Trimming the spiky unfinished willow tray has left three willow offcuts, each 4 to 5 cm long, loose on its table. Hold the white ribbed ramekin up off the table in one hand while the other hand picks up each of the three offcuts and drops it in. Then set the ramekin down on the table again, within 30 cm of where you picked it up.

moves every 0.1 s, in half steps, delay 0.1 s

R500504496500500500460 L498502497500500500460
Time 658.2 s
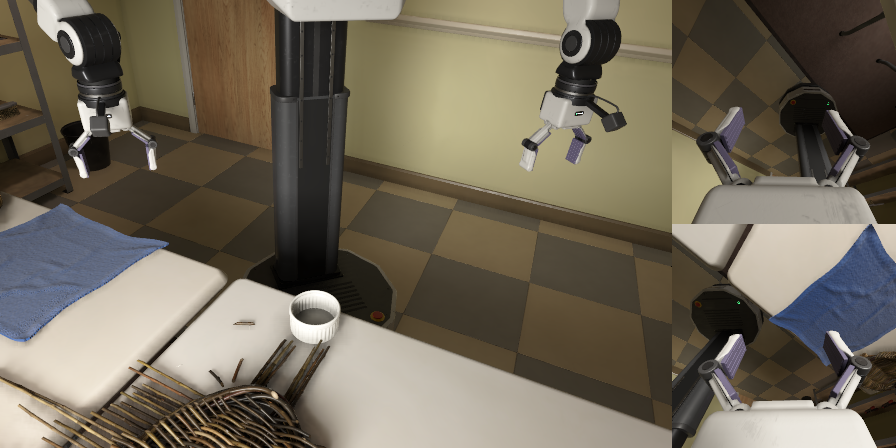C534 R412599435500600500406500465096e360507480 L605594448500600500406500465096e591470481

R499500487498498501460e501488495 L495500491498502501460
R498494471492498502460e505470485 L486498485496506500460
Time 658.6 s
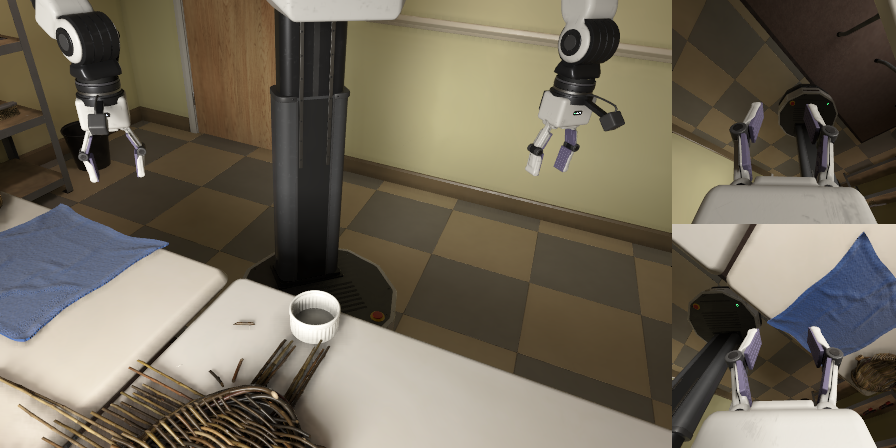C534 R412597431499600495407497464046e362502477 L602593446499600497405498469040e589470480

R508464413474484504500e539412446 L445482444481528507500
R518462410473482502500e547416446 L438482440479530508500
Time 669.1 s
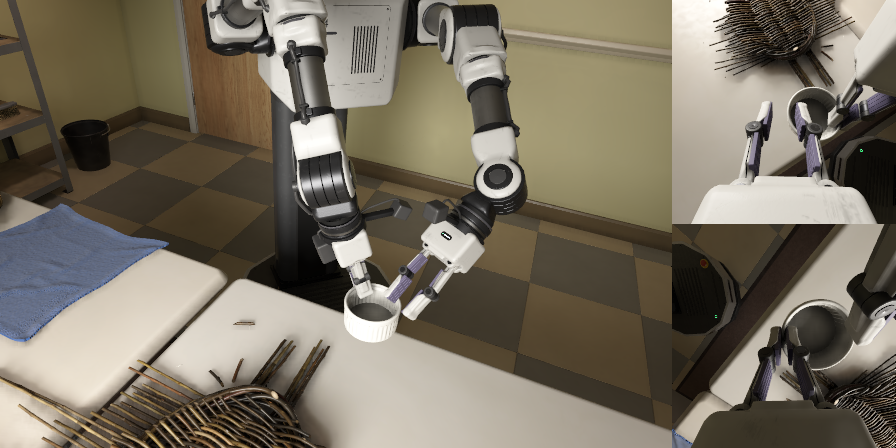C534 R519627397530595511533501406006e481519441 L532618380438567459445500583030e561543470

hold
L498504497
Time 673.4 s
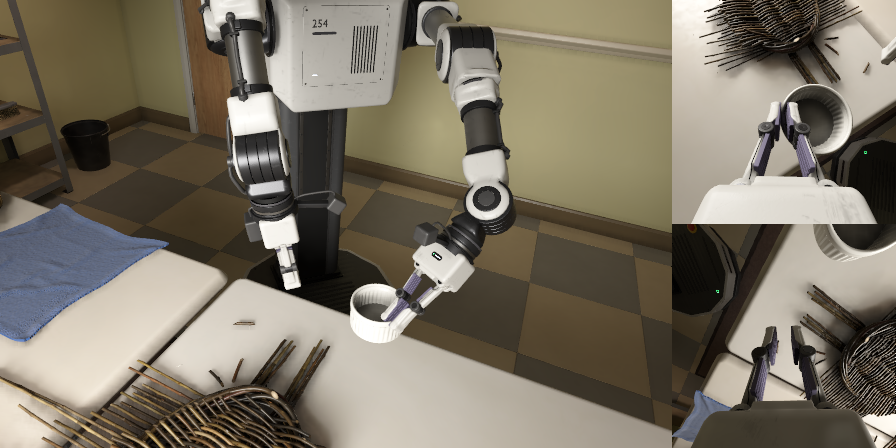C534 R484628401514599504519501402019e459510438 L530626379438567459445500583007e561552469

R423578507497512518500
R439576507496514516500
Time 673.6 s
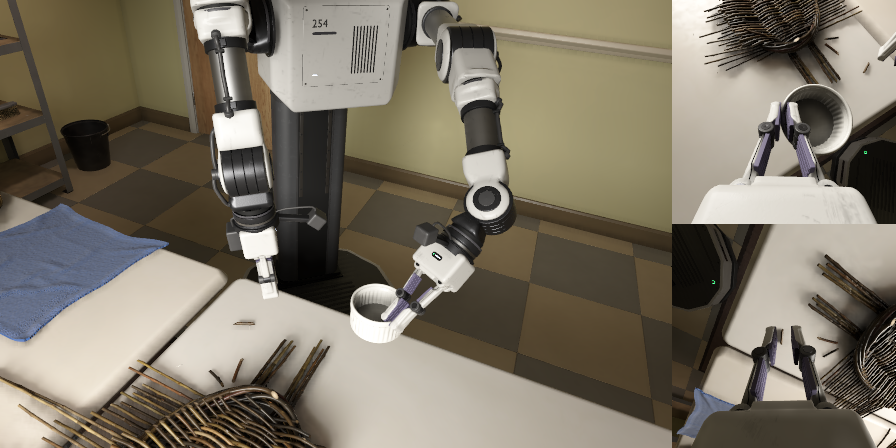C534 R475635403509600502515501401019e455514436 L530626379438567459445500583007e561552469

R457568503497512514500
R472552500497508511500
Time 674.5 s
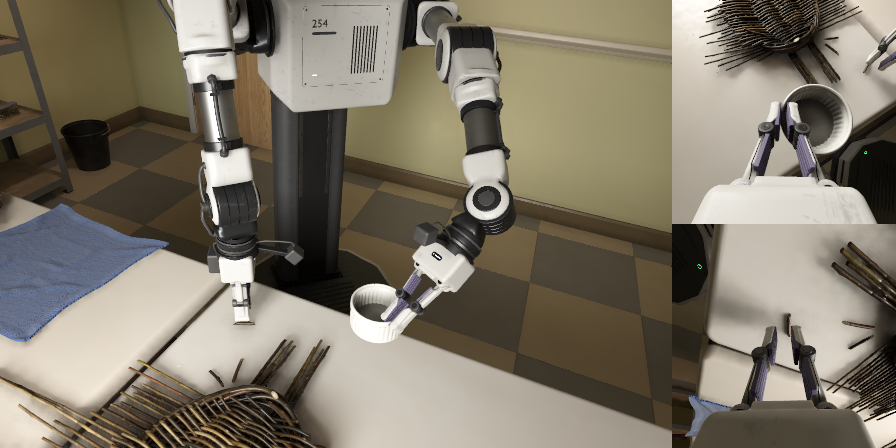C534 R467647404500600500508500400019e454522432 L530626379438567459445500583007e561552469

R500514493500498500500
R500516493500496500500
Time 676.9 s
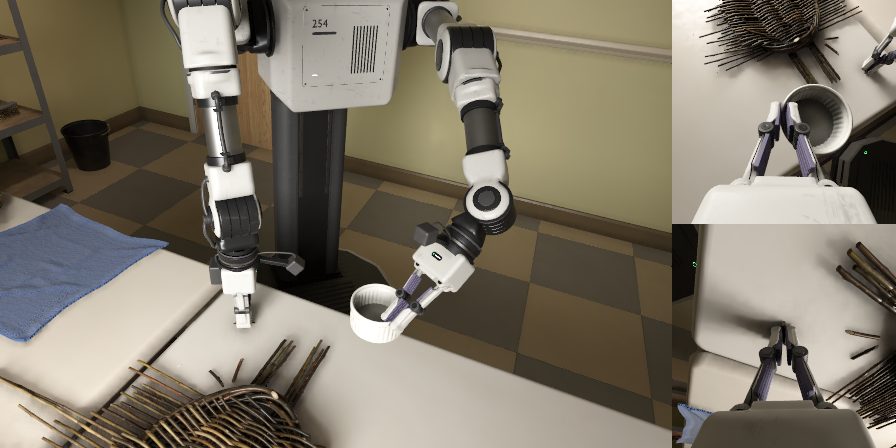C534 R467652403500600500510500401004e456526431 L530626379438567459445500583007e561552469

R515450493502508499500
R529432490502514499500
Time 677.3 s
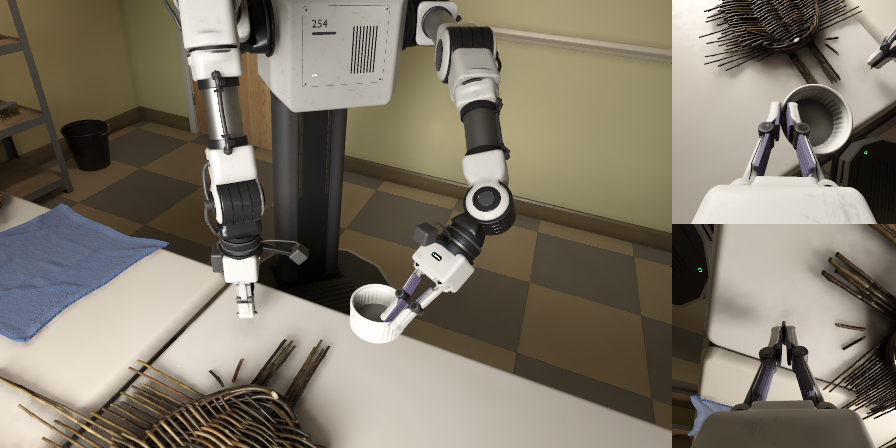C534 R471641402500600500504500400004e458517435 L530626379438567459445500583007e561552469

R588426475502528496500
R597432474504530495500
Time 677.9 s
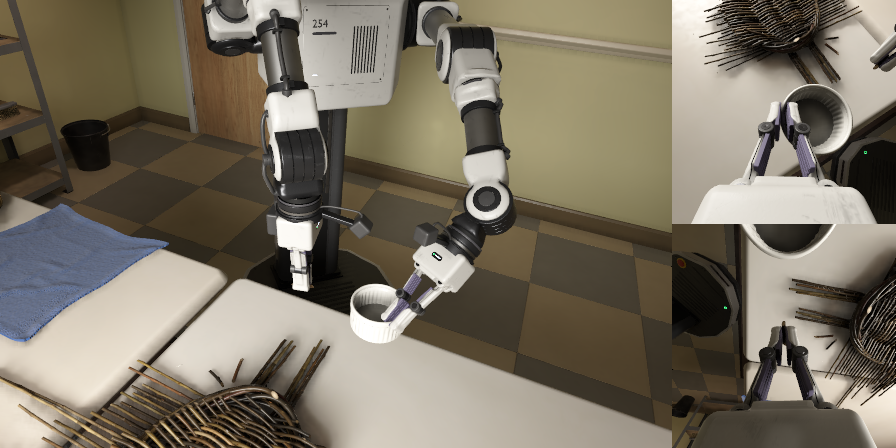C534 R499620395504600501475502403004e478510444 L530626379438567459445500583007e561552469

R606498471501528495500
R596516472503524493500
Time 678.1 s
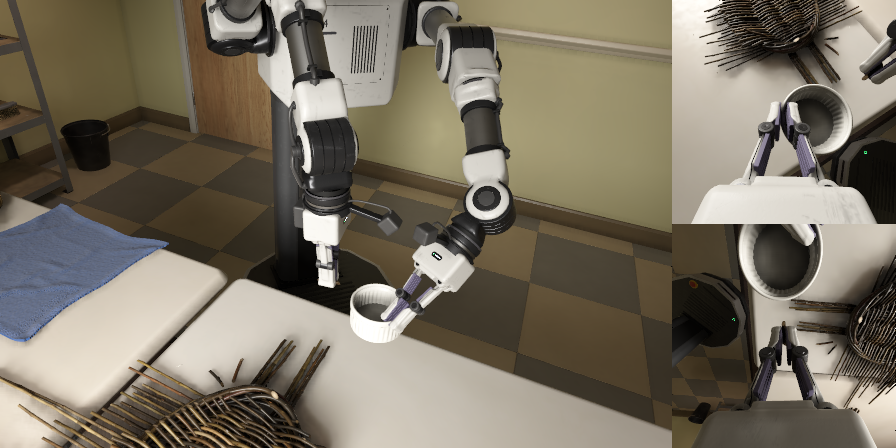C534 R509617392505600501465503406004e484513445 L530626379438567459445500583007e561552469

R569530479501518495500
R541536487500510496500
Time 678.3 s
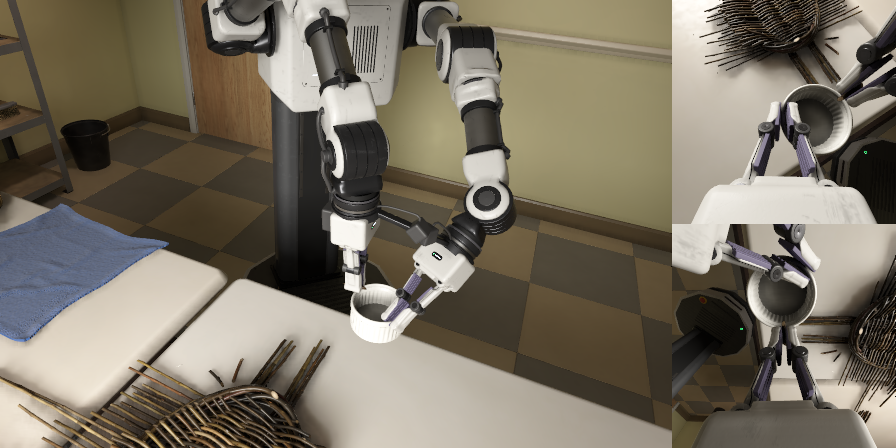C534 R518619390507600501458504409004e488519444 L530626379438567459445500583007e561552469

R517534494
R505526497499502498510
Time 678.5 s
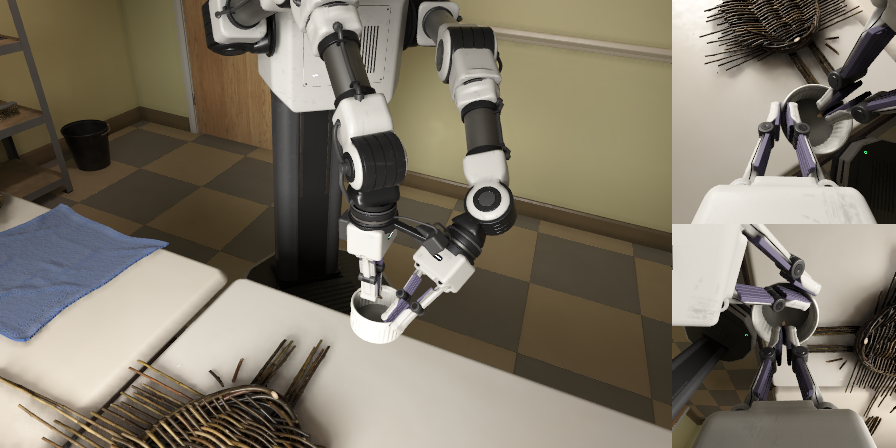C534 R522622389507600501455504411004e489522444 L530626379438567459445500583007e561552469

R499516498500500500509
hold
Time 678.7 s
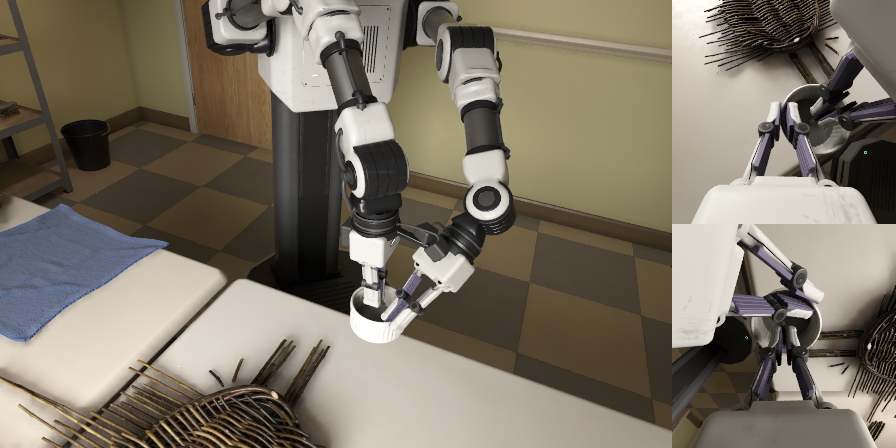C534 R522624389508600501455504411013e490523443 L530626379438567459445500583007e561552469

hold
hold
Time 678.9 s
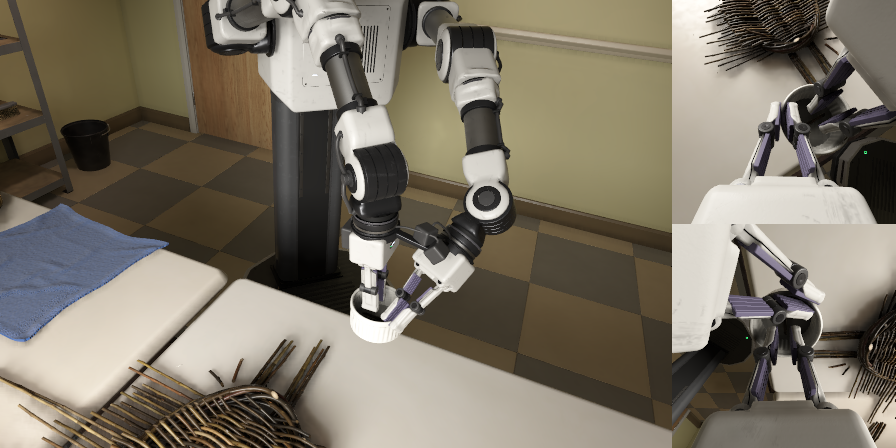C534 R522625389508600501455504411015e490523443 L530626379438567459445500583007e561552469

hold
R498494497
R495484496
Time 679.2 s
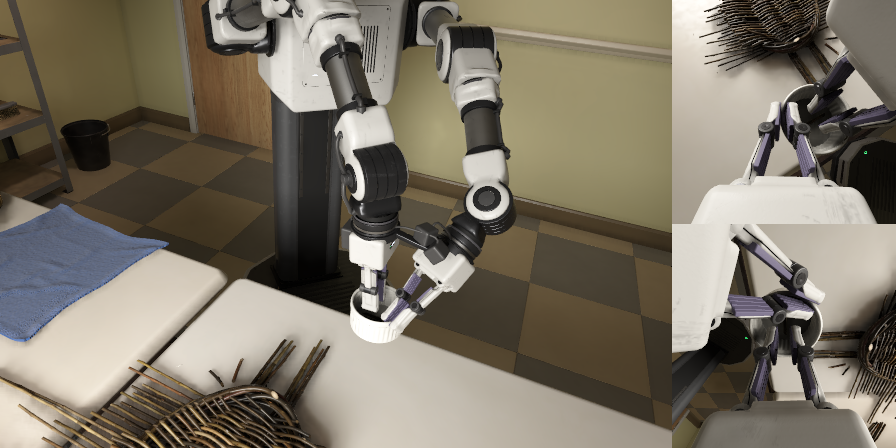C534 R522624389508600501455504411015e490523443 L530626379438567459445500583007e561552469

R480472494500504500500
R459470490500506500503
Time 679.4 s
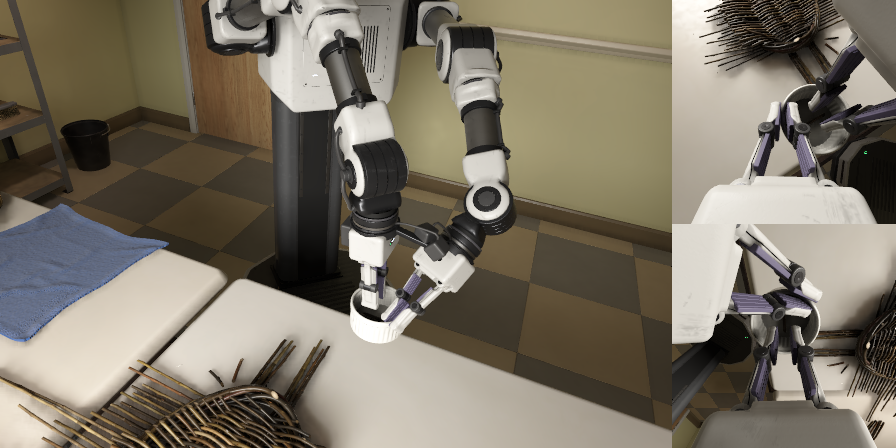C534 R521622389508600501455504411015e489521444 L530626379438567459445500583007e561552469

R432476480501510502500
R410492475502512503500
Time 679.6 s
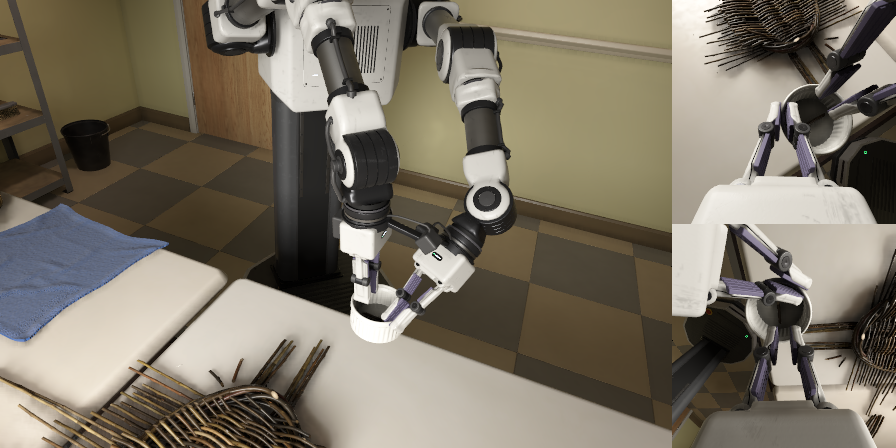C534 R515618388507600500452504412018e485517443 L530626379438567459445500583007e561552469

R396510472502516503500
R392526472500516504500
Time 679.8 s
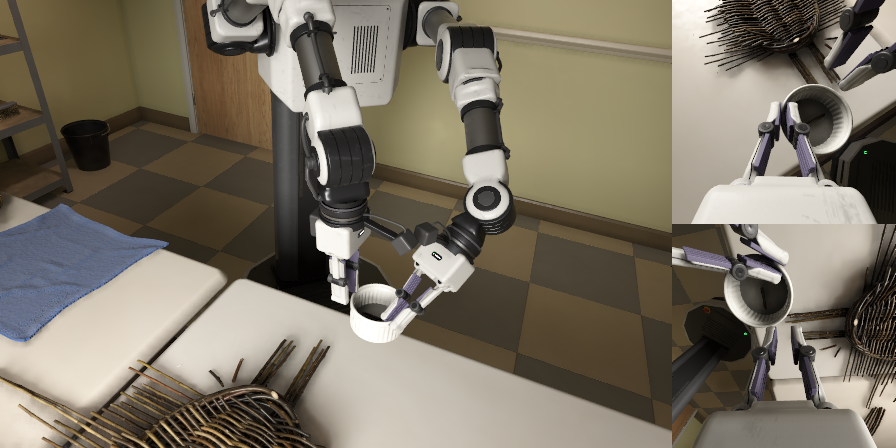C534 R505619385507600501448504415018e478516441 L530626379438567459445500583007e561552469

R395540473500516504500
R395550473500516504500
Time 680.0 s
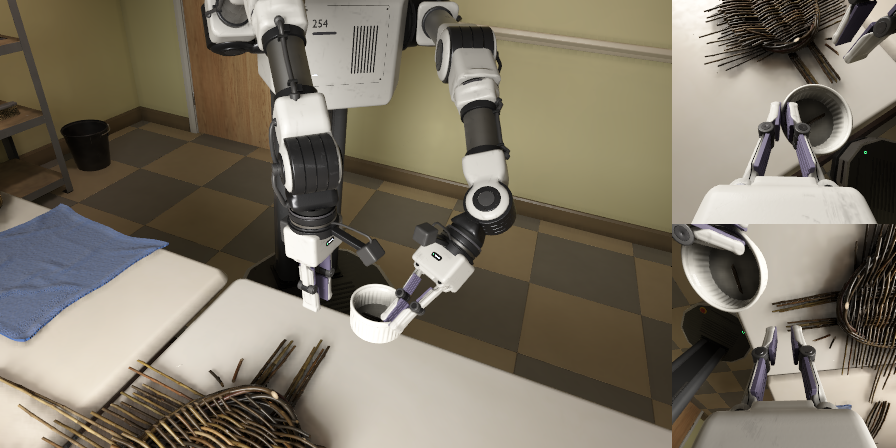C534 R495622383506600501443504418018e471517438 L530626379438567459445500583007e561552469

R397554473500516504500
R396556472499516505500
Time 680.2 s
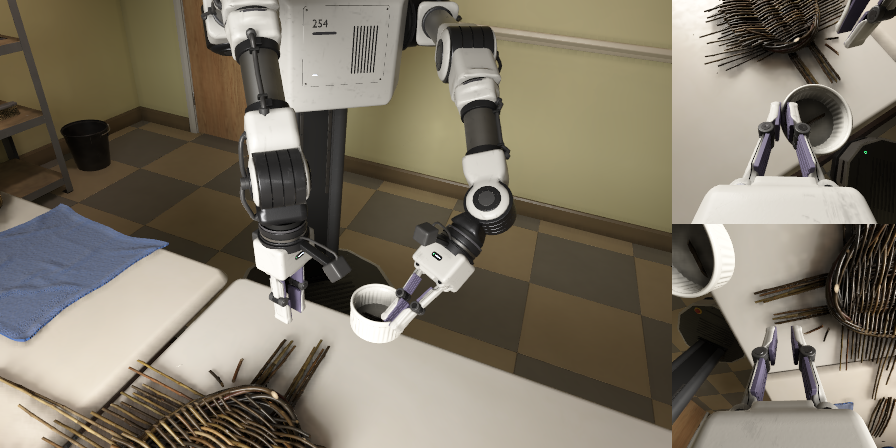C534 R485626380505600501439503421018e464520434 L530626379438567459445500583007e561552469

R399556472500516507500
R405558474499516505500
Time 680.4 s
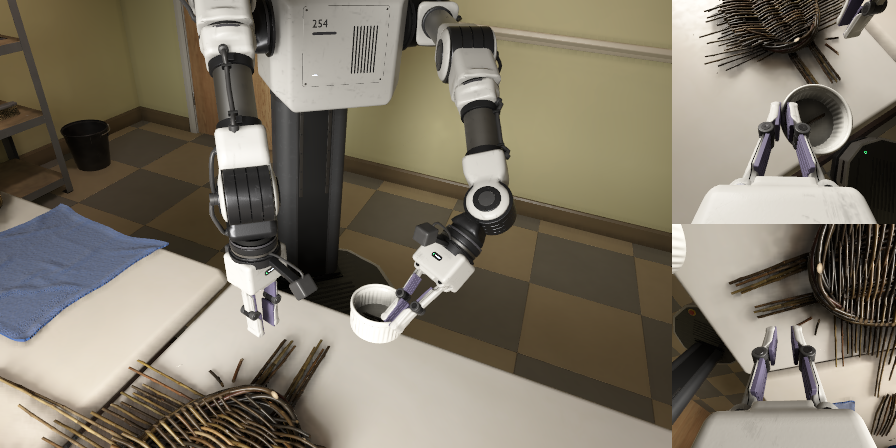C534 R475632378503600500435502424018e458524432 L530626379438567459445500583007e561552469

R419560479500516504500
R436562483500514504500
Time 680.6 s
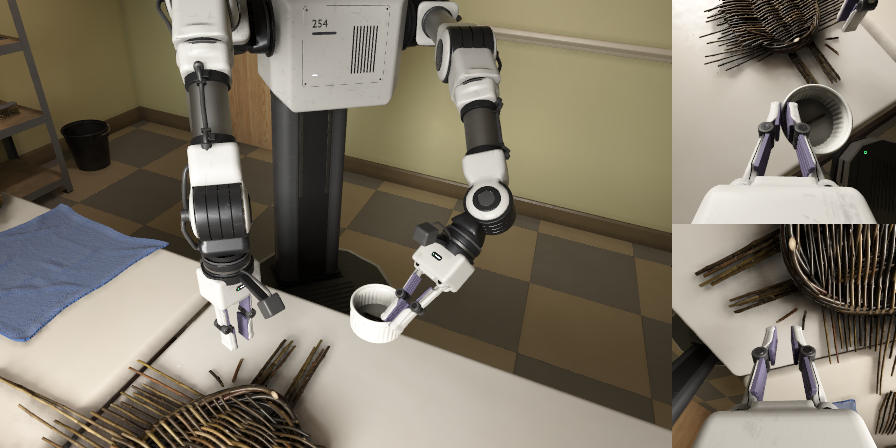C534 R466637376502600500431502428018e453529430 L530626379438567459445500583007e561552469

R457552487500512504500
R473540491
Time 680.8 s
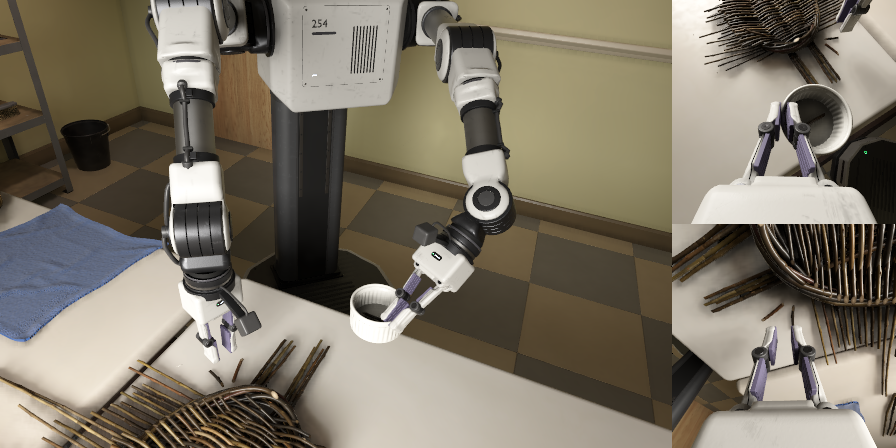C534 R462642375501600501428501431018e451534428 L530626379438567459445500583007e561552469

R488522496499504503500
hold
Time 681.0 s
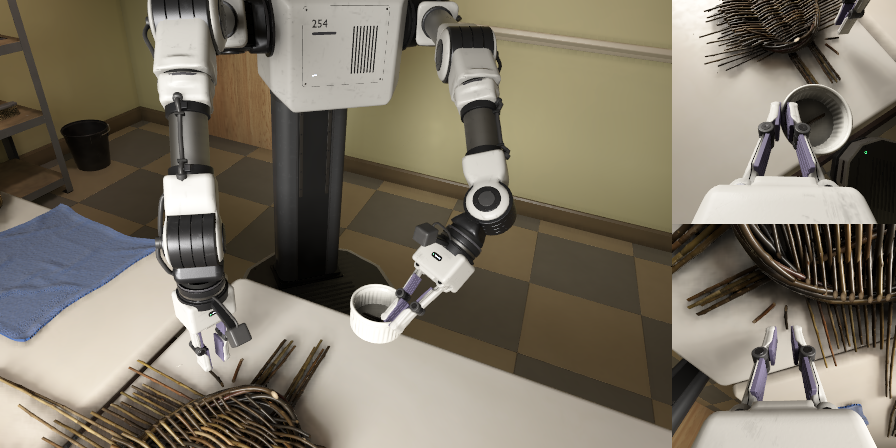C534 R460644374500600501427501432018e450536428 L530626379438567459445500583007e561552469

hold
hold
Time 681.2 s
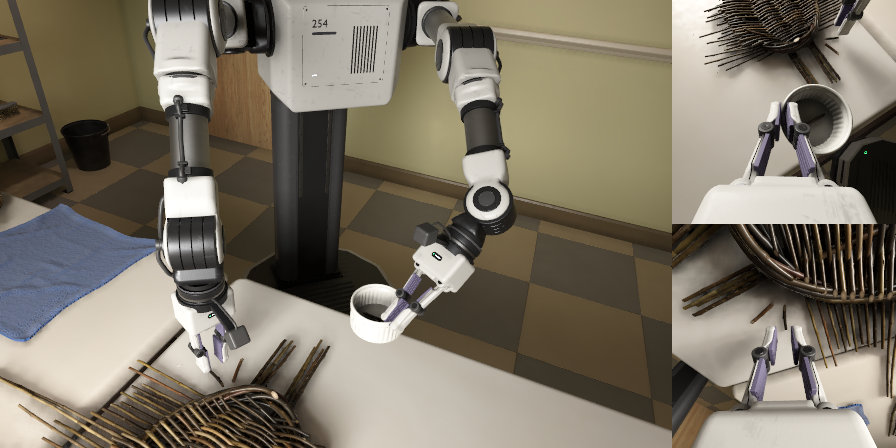C534 R460644374500600500427500432018e450536428 L530626379438567459445500583007e561552469

R500518496
R501532497
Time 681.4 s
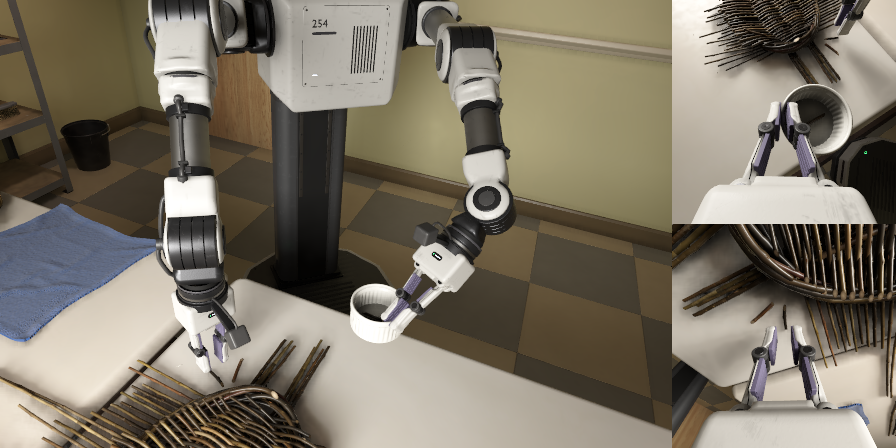C534 R460645374500600500427500432018e451536428 L530626379438567459445500583007e561552469

R499540498
R499534498
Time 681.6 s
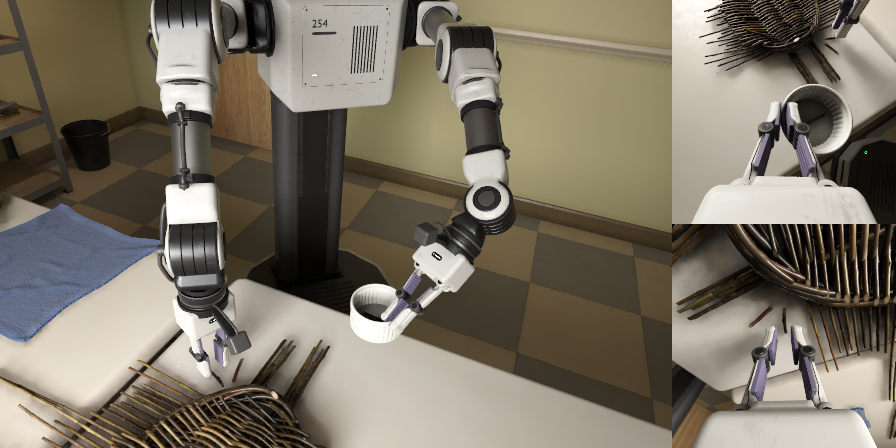C534 R460649374500600500427500432018e451539427 L530626379438567459445500583007e561552469

R499524498
R499518498
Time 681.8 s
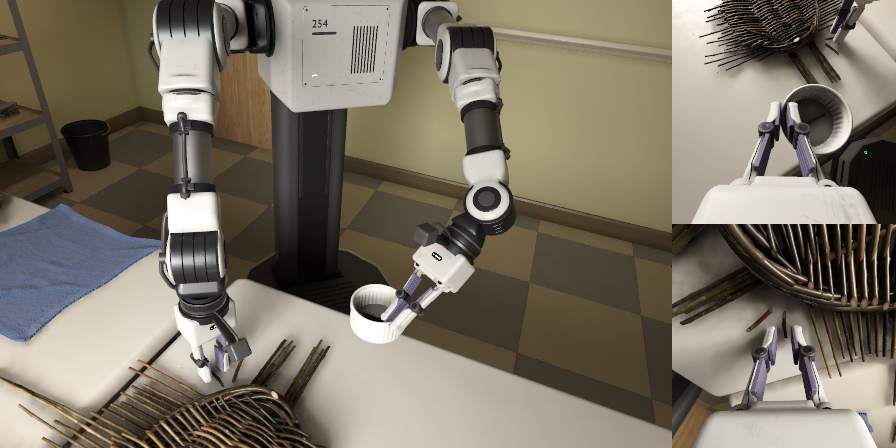C534 R460651374500600500427500432018e451541427 L530626379438567459445500583007e561552469

R499512498
hold
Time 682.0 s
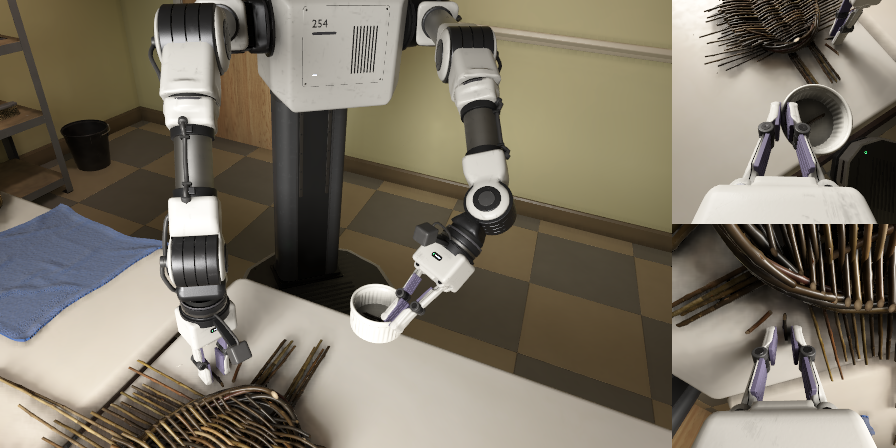C534 R460652374500600500427500432018e452542427 L530626379438567459445500583007e561552469

R499506498
R499506498500498500482
hold
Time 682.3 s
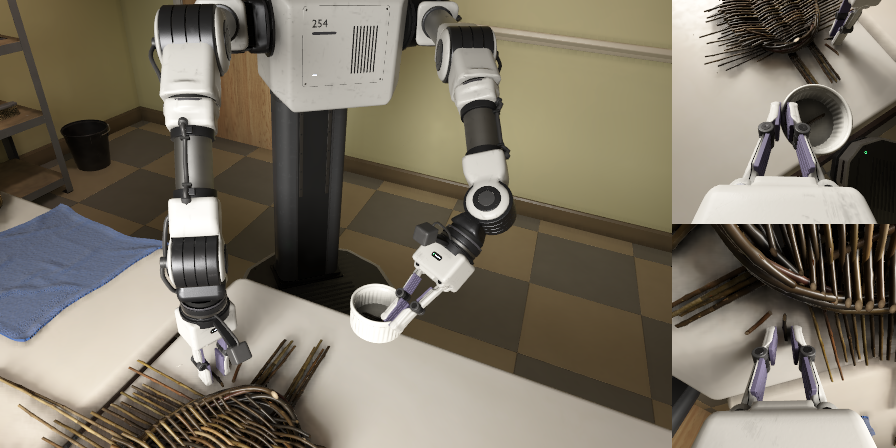C534 R460652374500600500427500432018e452542427 L530626379438567459445500583007e561552469

hold
hold
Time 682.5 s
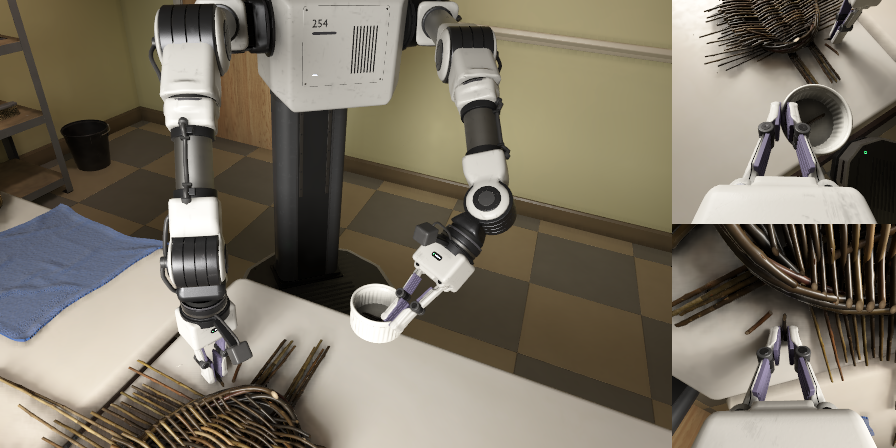C534 R460652374500600500427500431004e452542427 L530626379438567459445500583007e561552469

hold
hold
R501494497
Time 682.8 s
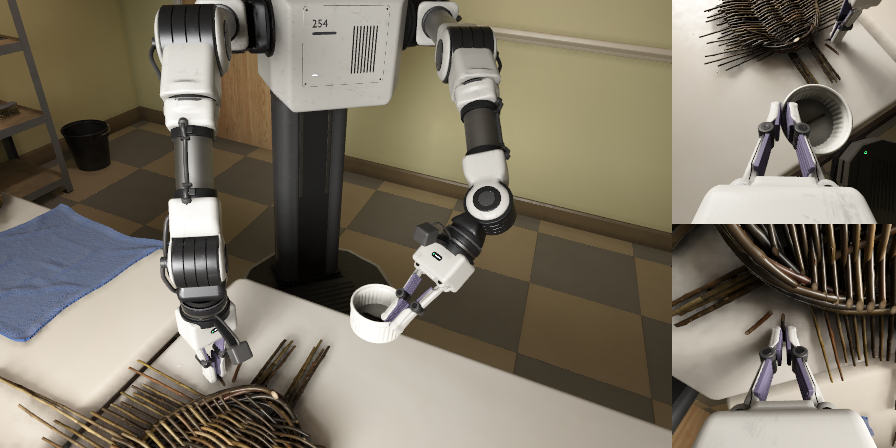C534 R460652374500600500427500431004e452542427 L530626379438567459445500583007e561552469

R503480498
R512456500499496498500
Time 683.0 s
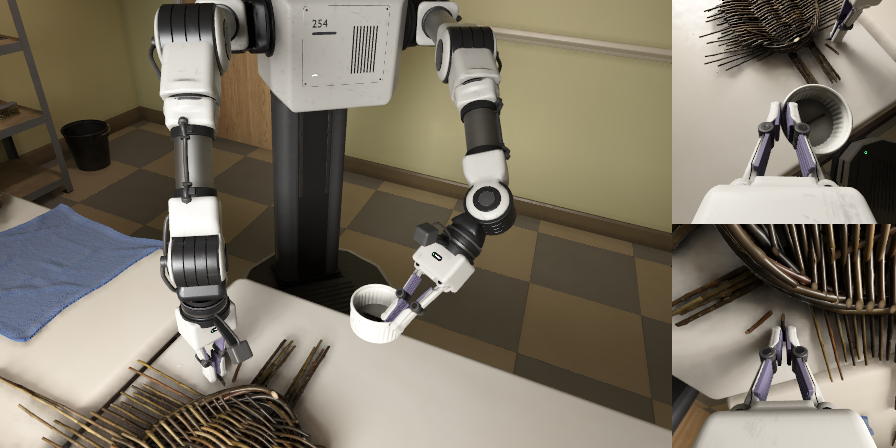C534 R461650374500600500427500431004e451540427 L530626379438567459445500583007e561552469

R525438503501492497500
R547426509501486497500
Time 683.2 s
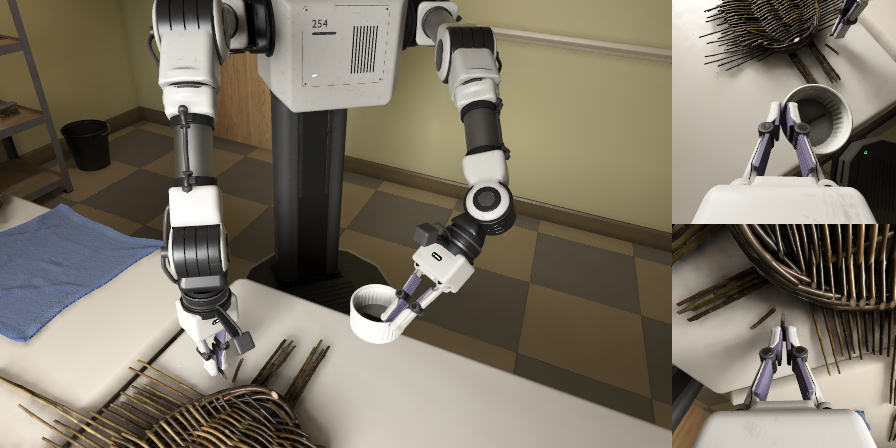C534 R463644375500600499429500430004e452535428 L530626379438567459445500583007e561552469

R568426515501482497500
R584434519501480497500
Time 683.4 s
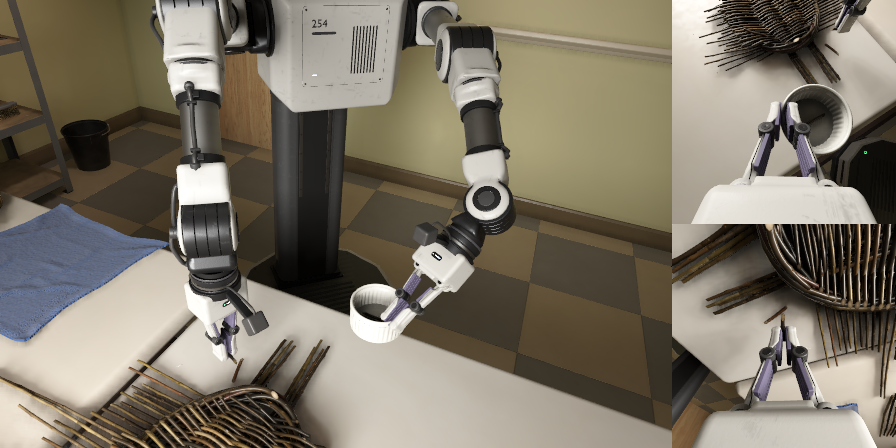C534 R469637376501600499433500426004e455528430 L530626379438567459445500583007e561552469

R594442520501480495500
R599446520501480495500
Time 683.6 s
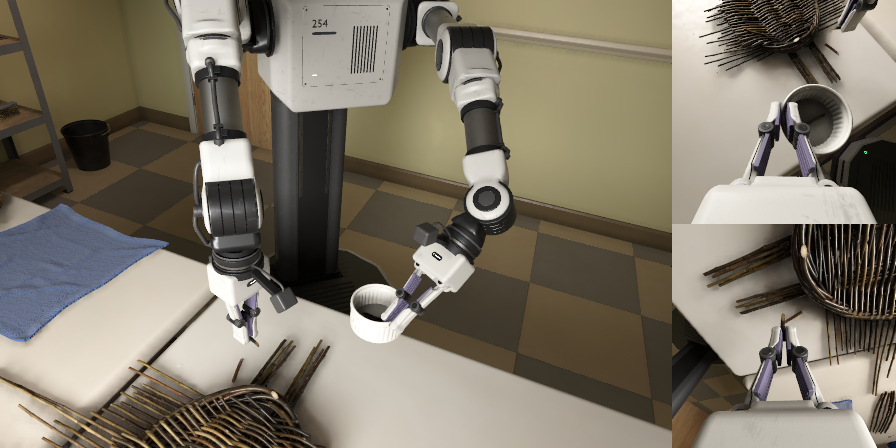C534 R478630379502600499438501421004e461523433 L530626379438567459445500583007e561552469

R600446521501480495500
R601450523501480495500
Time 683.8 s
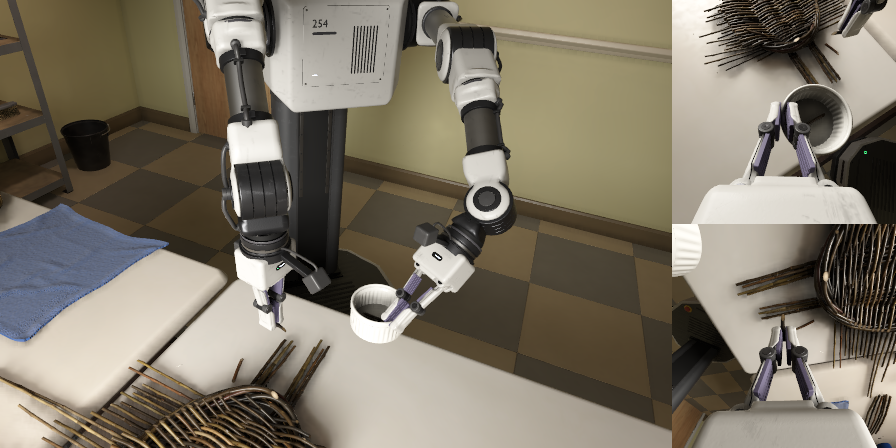C534 R488625381503600499444501417004e467519436 L530626379438567459445500583007e561552469

R602456522501478495500
R605470523501478495500
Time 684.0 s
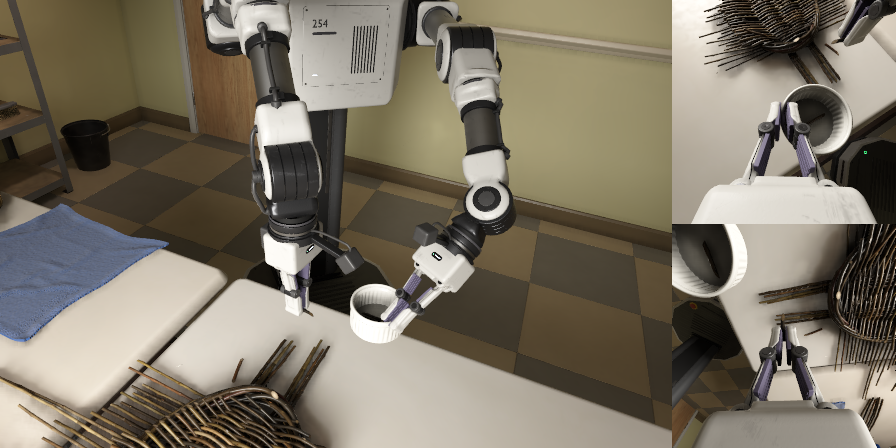C534 R497620383504600500450502414004e473516439 L530626379438567459445500583007e561552469

R608486523501480495500
R600504521501482495500
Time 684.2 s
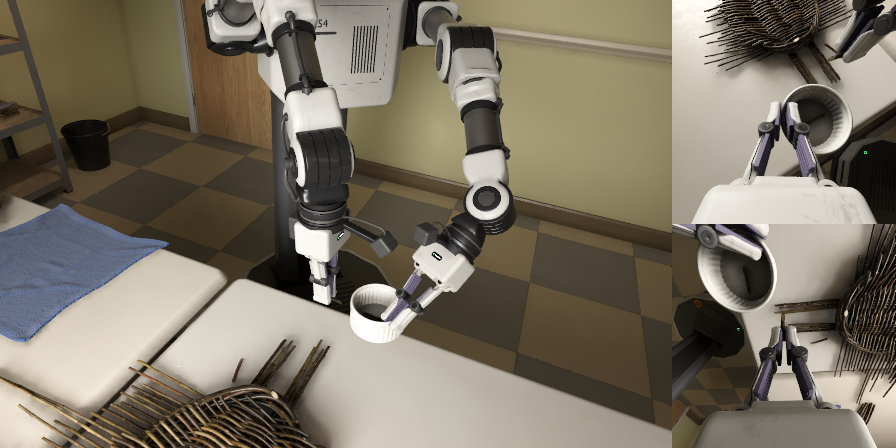C534 R508618386505600500456503410004e480516442 L530626379438567459445500583007e561552469

R588518517501484495500
R559530513501488495500
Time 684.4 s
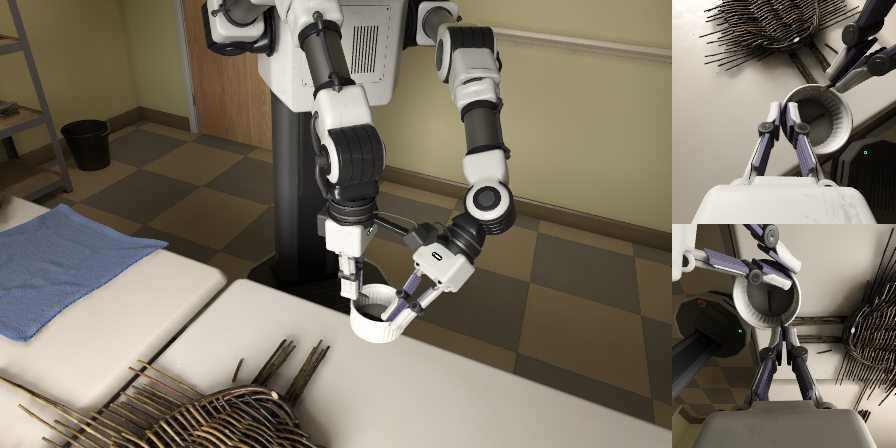C534 R517619388507600501461503408004e486518444 L530626379438567459445500583007e561552469

R535536507
R514534501
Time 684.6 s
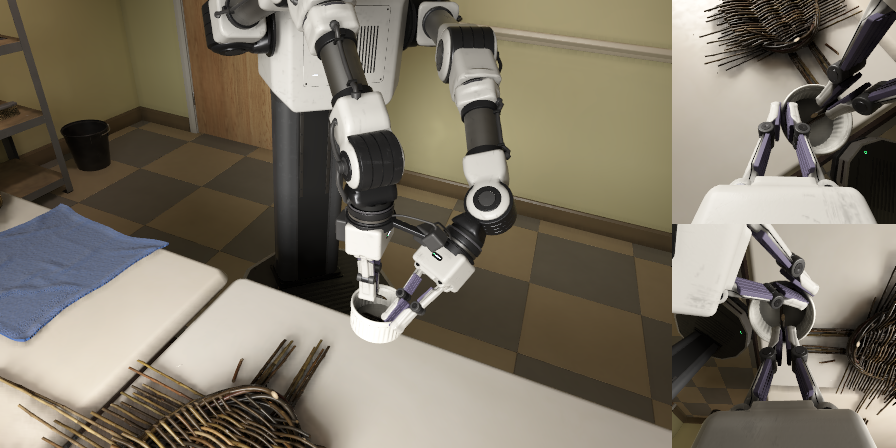C534 R521622389508600501463504407004e489521444 L530626379438567459445500583007e561552469

R503526498500498500510
R499514498500500500509
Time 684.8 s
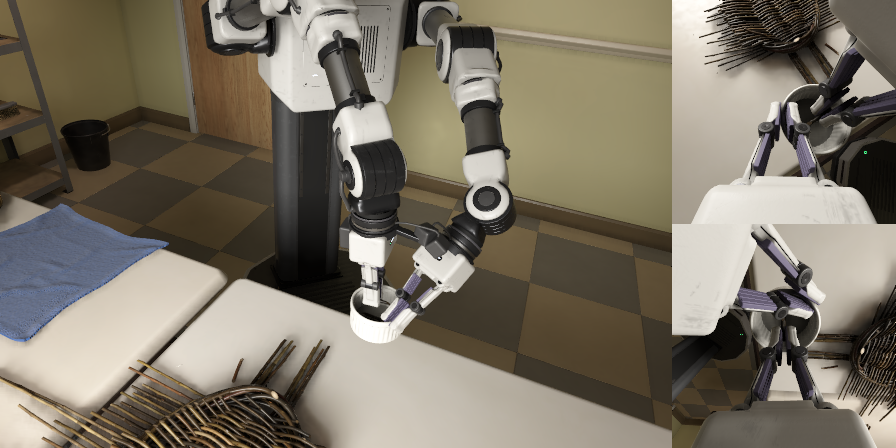C534 R522624389508600501464504407004e489523443 L530626379438567459445500583007e561552469

hold
R499504498
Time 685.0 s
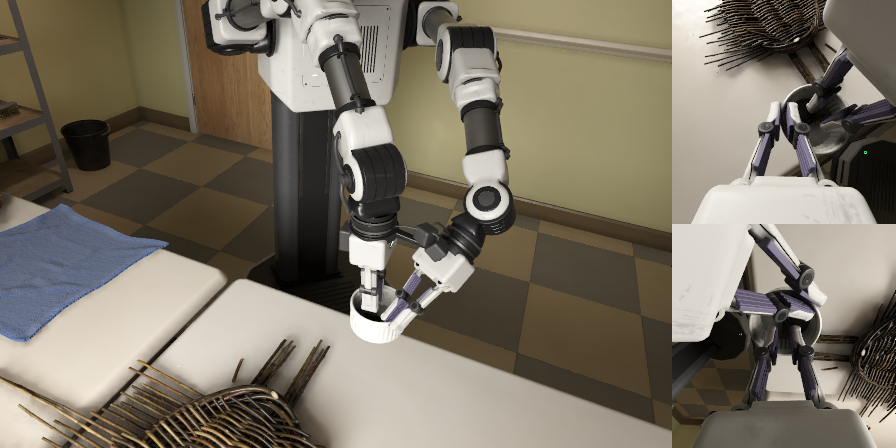C534 R522625389508600501464504407015e489523443 L530626379438567459445500583007e561552469

hold
hold
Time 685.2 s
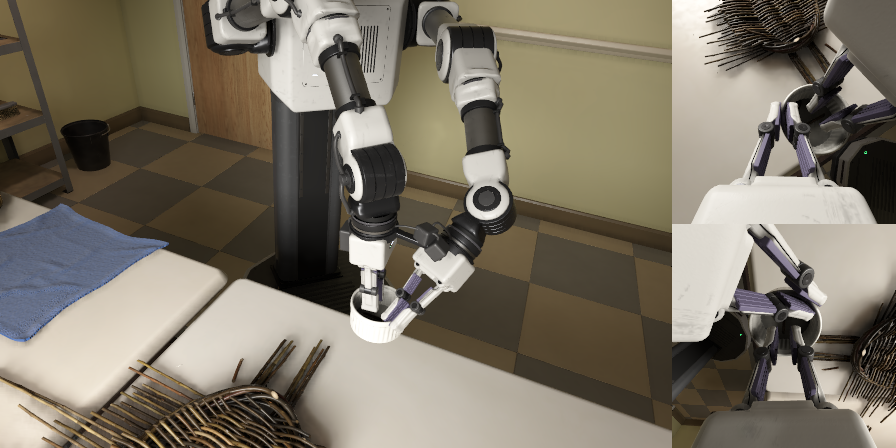C534 R522625389508600501463504407015e489523443 L530626379438567459445500583007e561552469

R498492497
R496482498
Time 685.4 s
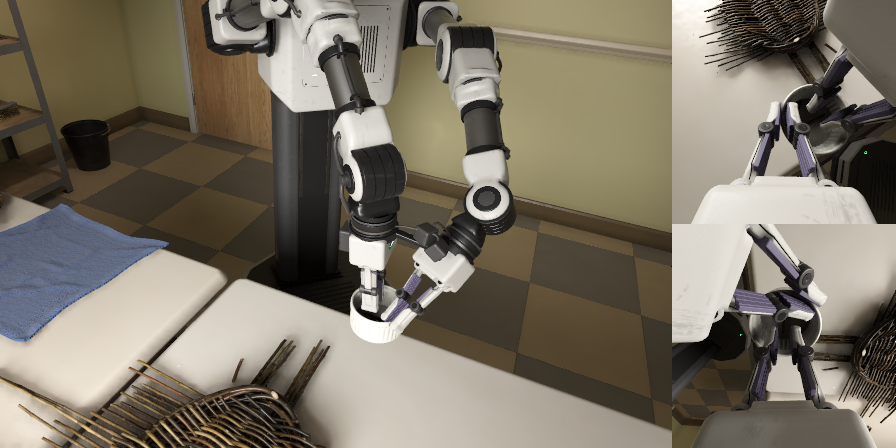C534 R521624389508600501463504407015e489523443 L530626379438567459445500583007e561552469

R485472495500506500500
R473472493500516500503
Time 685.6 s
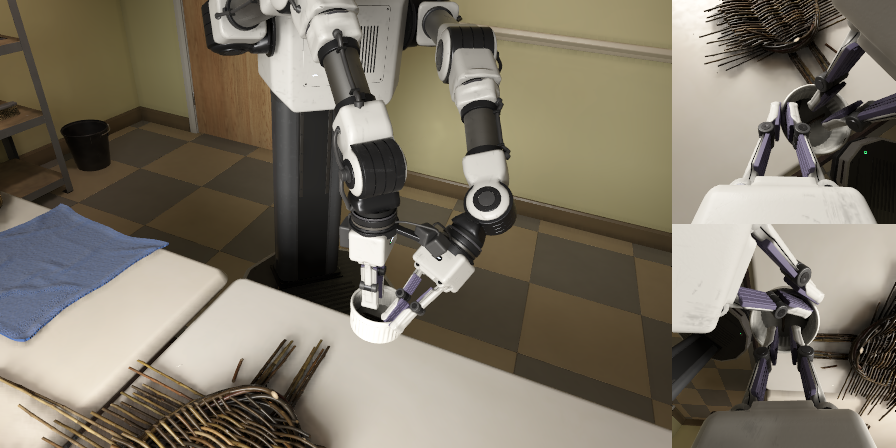C534 R521621389508600501462504407015e488521444 L530626379438567459445500583007e561552469

R456476489501526502500
R443488488502534503500
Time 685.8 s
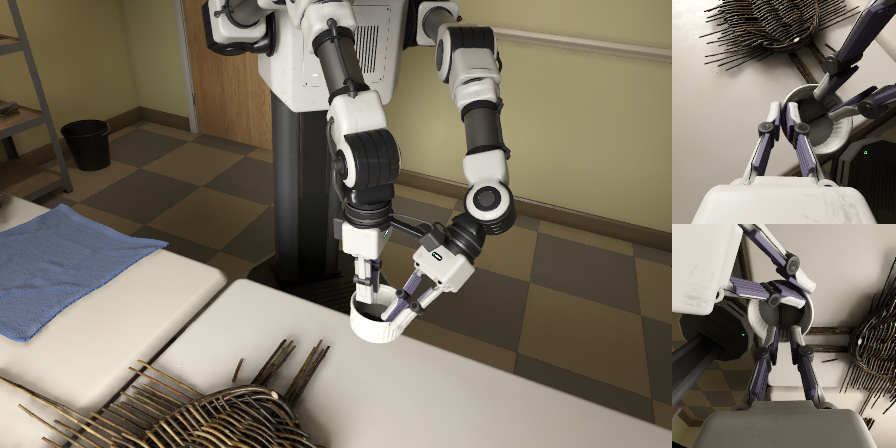C534 R517618388508600500455504411018e486517444 L530626379438567459445500583007e561552469

R435498486502540503500
R431504483501542502500
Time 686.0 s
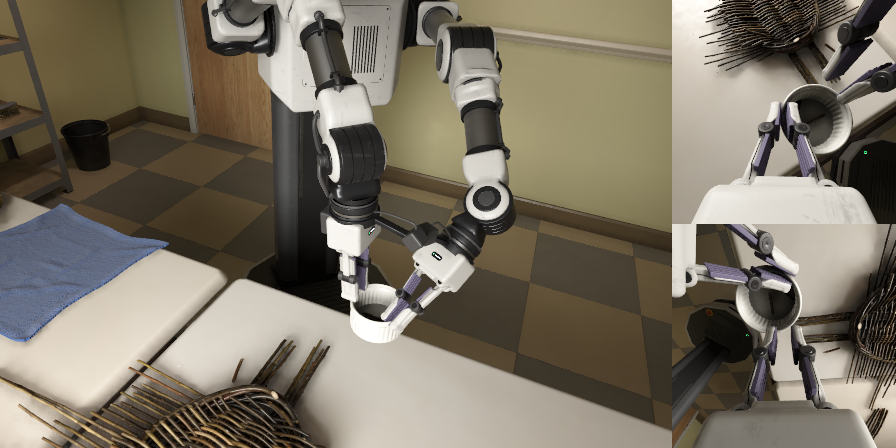C534 R511618387507600500444504417018e482516443 L530626379438567459445500583007e561552469

R434512484501540502500
R437520485502540503500
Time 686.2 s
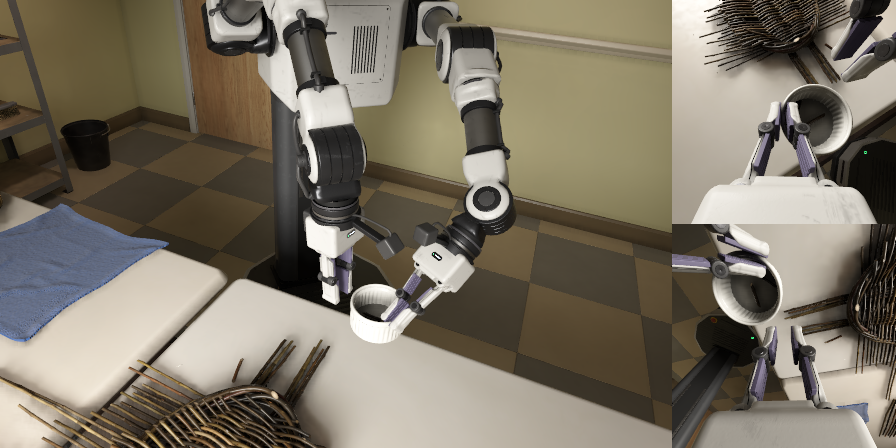C534 R504618385507600499433504426018e477515441 L530626379438567459445500583007e561552469

R441530487502542503500
R441536487502542503500
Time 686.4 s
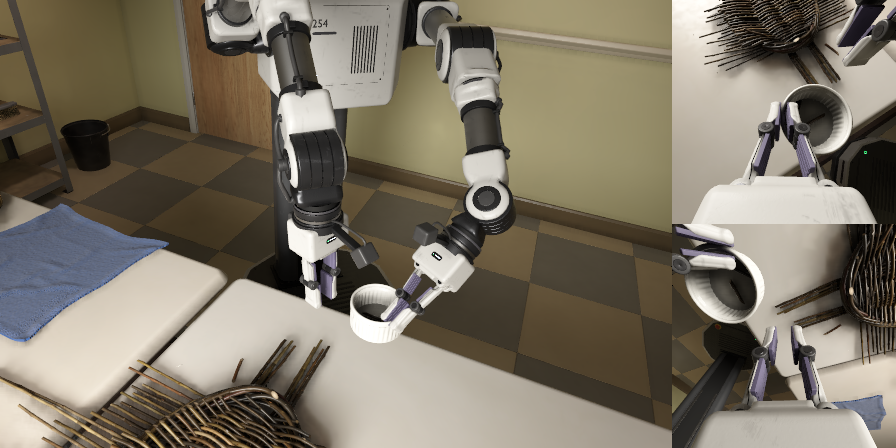C534 R498621384506600499423504436018e474516439 L530626379438567459445500583007e561552469

R441540487502542503500
R441540487502540503500
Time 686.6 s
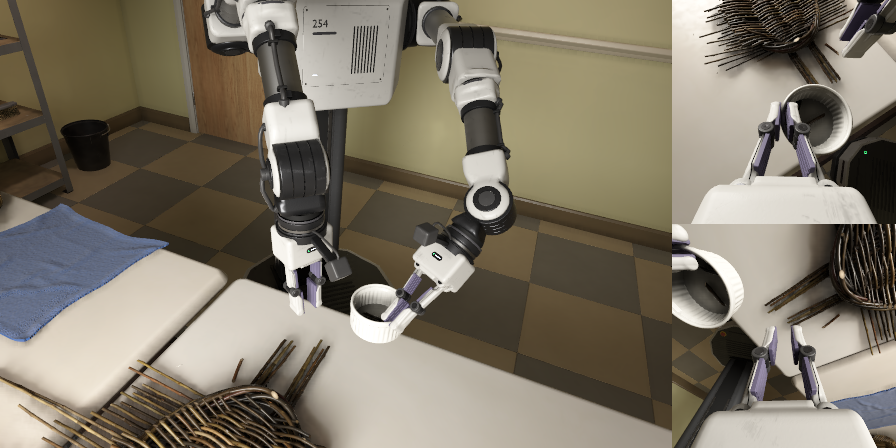C534 R493624383505600499415504448018e470518437 L530626379438567459445500583007e561552469

R442540486502540503500
R442540486501542502500
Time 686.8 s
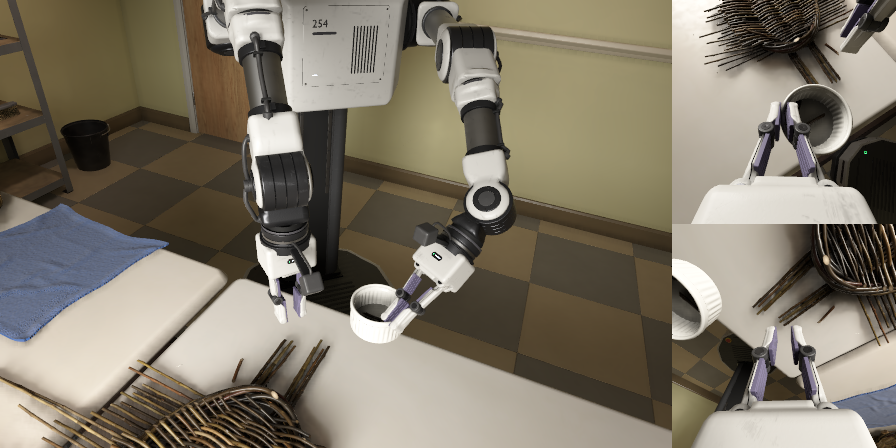C534 R487628382504600499408503460018e467520435 L530626379438567459445500583007e561552469

R443542488501542502500
R443542488500542504500
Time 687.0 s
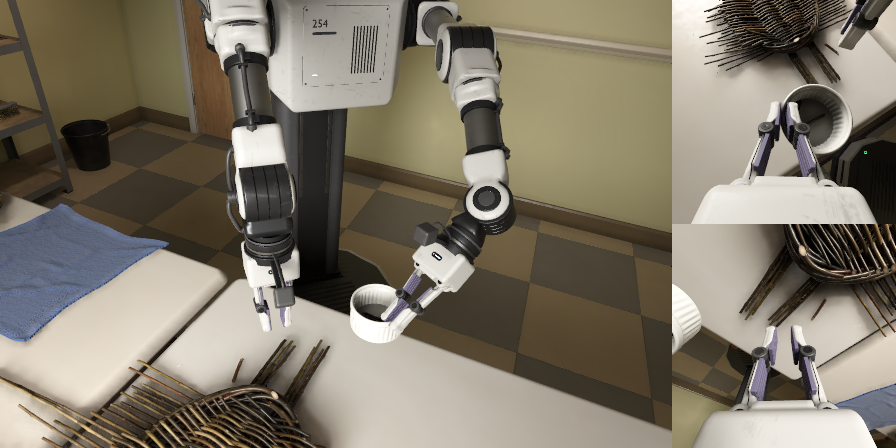C534 R482631381503600499404503474018e463522433 L530626379438567459445500583007e561552469

R446544488500542504500
R453544489502540503500
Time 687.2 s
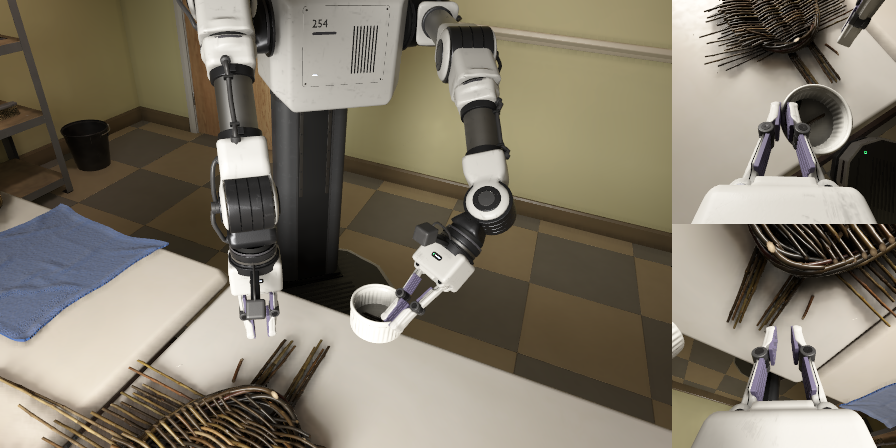C534 R476635380502600499401502488018e460525432 L530626379438567459445500583007e561552469

R462546491501540502500
R470544493501536502500
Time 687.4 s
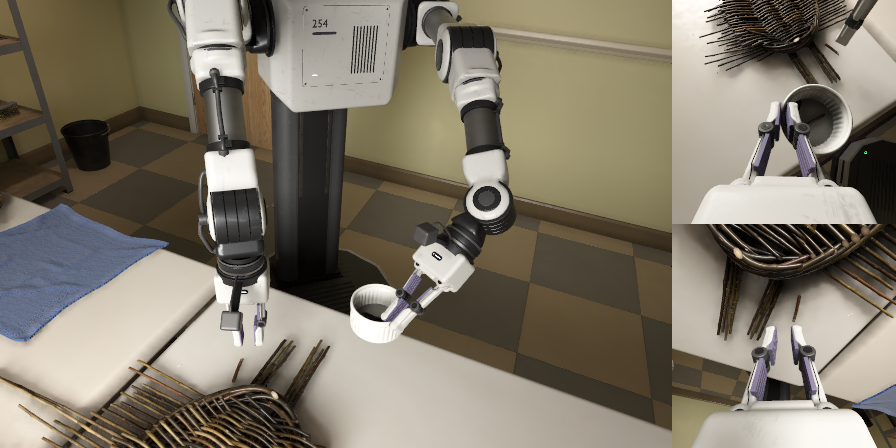C534 R472639379501600500400501501018e458529430 L530626379438567459445500583007e561552469

R479536496501528502500
R488524496501518502500
